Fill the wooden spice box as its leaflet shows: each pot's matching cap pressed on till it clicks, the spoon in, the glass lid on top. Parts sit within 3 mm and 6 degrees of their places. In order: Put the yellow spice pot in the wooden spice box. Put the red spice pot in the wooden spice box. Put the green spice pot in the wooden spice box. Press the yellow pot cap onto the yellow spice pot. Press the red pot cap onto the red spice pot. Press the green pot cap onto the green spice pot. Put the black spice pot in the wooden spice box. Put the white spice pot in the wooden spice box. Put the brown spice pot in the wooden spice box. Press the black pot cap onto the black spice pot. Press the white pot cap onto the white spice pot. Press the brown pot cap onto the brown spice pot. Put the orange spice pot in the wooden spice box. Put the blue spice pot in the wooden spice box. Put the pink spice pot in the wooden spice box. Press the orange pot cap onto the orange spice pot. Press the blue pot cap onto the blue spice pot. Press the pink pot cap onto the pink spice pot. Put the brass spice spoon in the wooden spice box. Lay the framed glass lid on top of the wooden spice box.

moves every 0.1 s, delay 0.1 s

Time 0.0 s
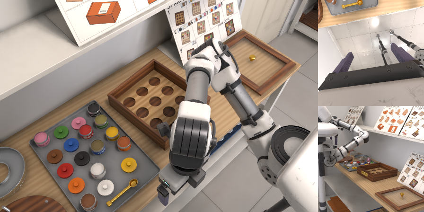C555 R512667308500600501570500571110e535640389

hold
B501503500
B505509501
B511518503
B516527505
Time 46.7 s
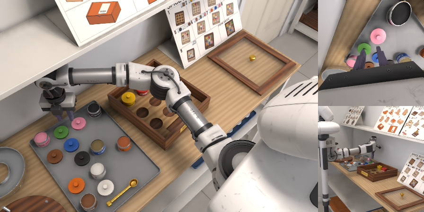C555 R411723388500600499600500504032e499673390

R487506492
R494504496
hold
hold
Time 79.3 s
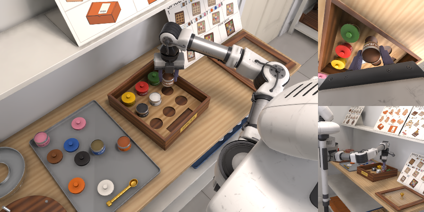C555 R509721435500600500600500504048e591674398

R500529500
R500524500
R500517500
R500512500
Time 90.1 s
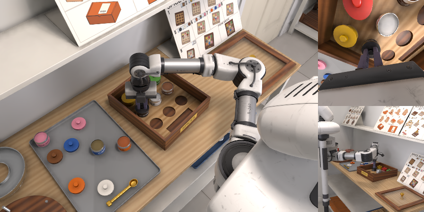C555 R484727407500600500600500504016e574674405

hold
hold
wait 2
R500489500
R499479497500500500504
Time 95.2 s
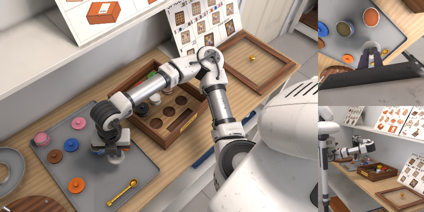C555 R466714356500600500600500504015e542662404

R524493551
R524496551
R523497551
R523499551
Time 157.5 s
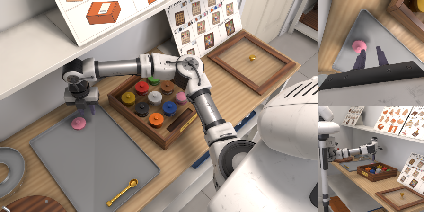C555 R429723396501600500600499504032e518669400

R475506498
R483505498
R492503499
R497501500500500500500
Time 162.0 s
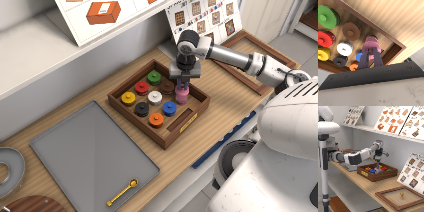C555 R524715422500600499600500504015e606672389

hold
hold
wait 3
R499511501
R499522502
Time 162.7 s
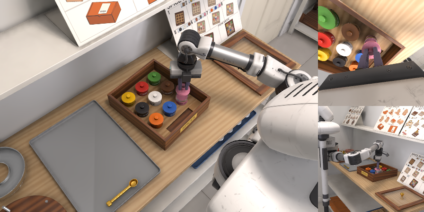C555 R524717422500600500600500504015e606672389

R499525502
R499520501
R500514500
R500510500
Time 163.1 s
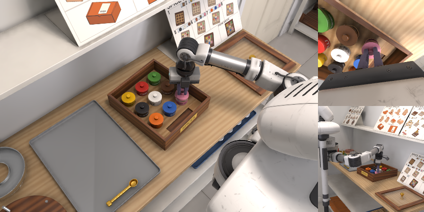C555 R523725422500600499600500504015e606677389

R500510500
R500510500
R500510500
R500512500500500500500
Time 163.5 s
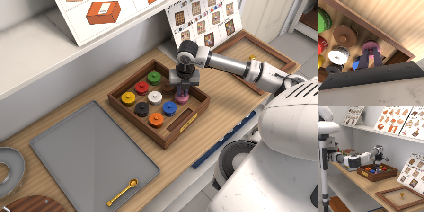C555 R524727422500600500600500504015e607678389

hold
R500511500
R500506500
R500501500
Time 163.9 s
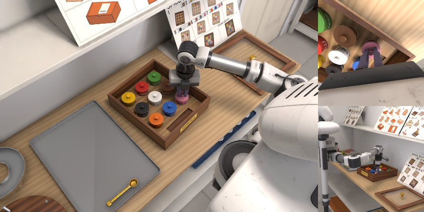C555 R524727422500600500600500504015e607678389

R500497500
R500494500
R500494500
hold
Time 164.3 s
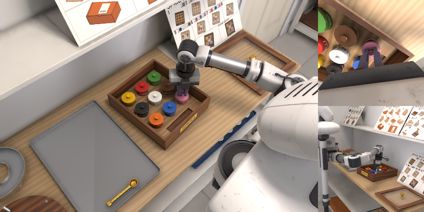C555 R524726422500600500600500504015e607677389

hold
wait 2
R500503500
R500506500500500500512
R500506500
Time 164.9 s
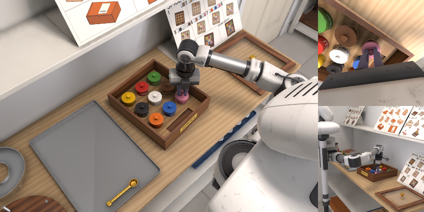C555 R524727422500600500600500504015e607677389

R500502500
hold
hold
hold
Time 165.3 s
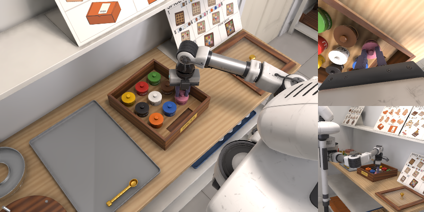C555 R524727422500600500600500504027e607677389

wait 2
R499491498500503500500
R496481493500506500500
R487480478500508500500
R479485463500510500500
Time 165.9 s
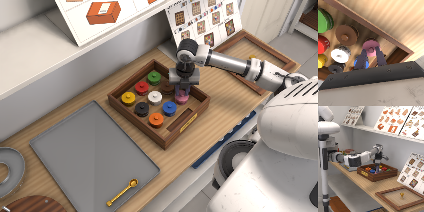C555 R522722420500600500600500498027e606674389

R474491455500511500500
R473493453499511500500
R473496453499511500500
R473498453499511500500
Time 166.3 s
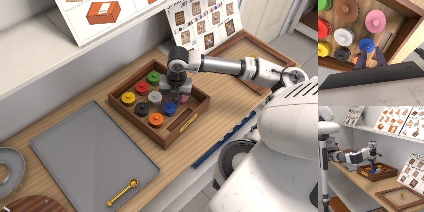C555 R512718402500600500599500483027e600669393

R473498453500511500500
R473499453500511500500
R473500453499511500500
R473501453499511500500
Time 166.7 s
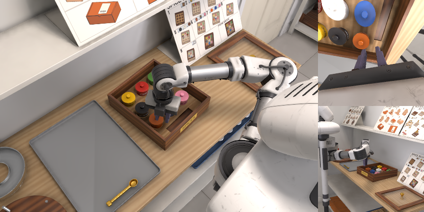C555 R500718382500600501594500467027e587662398

R473501453499511500500
R473502453500511500500
R473503453500511500500
R473504453499511501500
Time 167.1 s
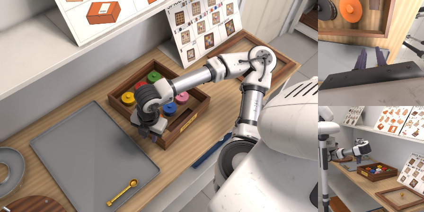C555 R489718363501600501588500453027e567655402

R473504453499511501500e443499505
R474505453499511500500e438508504
R473507453499511500500e437503498
R474509455500512500500e439497491
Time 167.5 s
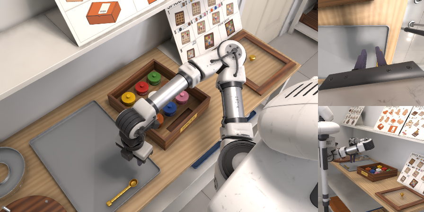C555 R478720343500600500580500439027e542654402

R478509461500511500500e446507492
R483508469500511500500e457513493
R488507479500508501500
R492505486500505501500
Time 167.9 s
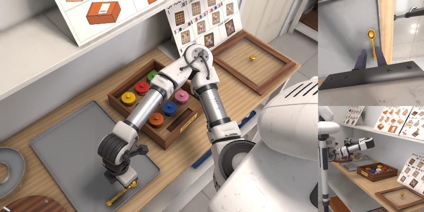C555 R469724328501600500569500427027e523657398

R496503494
hold
R500500500
hold
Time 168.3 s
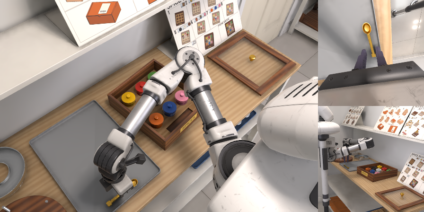C555 R468725325500600500567500426027e521657398

hold
hold
R500507500
R500515500
R501522499
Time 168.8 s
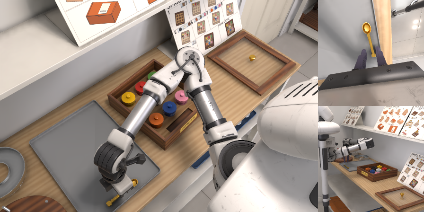C555 R468727325500600500567500426027e520658398

R501525500
R500522500
R500515500500500500473
R500508500
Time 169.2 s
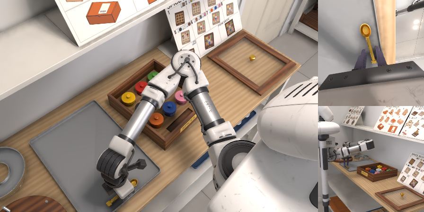C555 R468736325500600500567500426027e518661398

R500504500
hold
hold
R500501500
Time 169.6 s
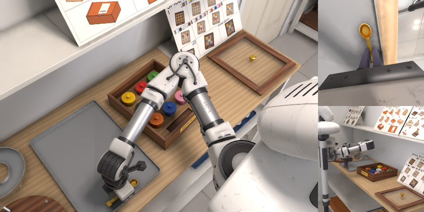C555 R468738325500600500567500426009e518662398

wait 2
R502490502
R506478507
R513469518
R521467529500499500500
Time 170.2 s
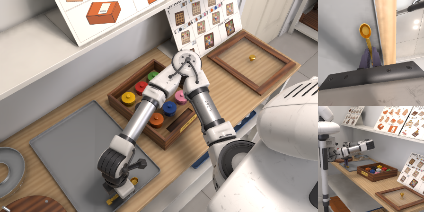C555 R470732327500600500567500426009e525658400

R526471537
R529478540500498500500
R531483543
R532486544500498499500
